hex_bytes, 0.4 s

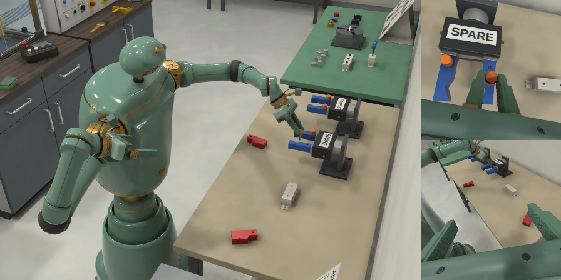R -215 845 1181, 72 43 55, 64 -10 -76, 110. L 330 1072 1595, 57 75 -32, -48 -1 -88, 19. Base. Camera 1240, -1 57 82, 100 1 0

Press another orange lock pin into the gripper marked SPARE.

8008008008008008000008DE7FD90B800800800FF8800800800
